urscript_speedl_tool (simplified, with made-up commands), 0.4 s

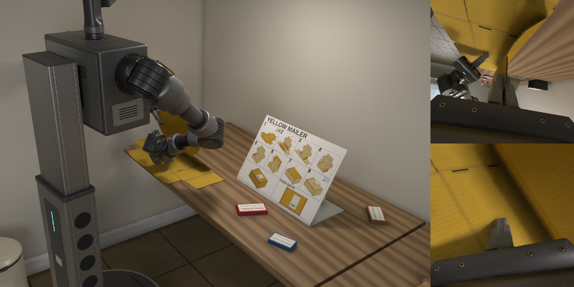R -178 870 1770, 28 66 69, 83 -53 18, 0. L -239 753 1938, 52 63 -58, 76 -2 65, 2. Base. Camera 887, 1 41 91, 100 -3 0

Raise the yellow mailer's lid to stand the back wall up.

right: speedl(in_tool([0.000, 0.000, 0.000, 0.00, 0.00, 0.00]), a=5)
right: rq_move(255)
left: speedl(in_tool([0.028, -0.048, 0.016, -0.15, -0.02, 0.43]), a=5)
left: rq_move(255)
set_base([0.000, 0.000, 0.000])
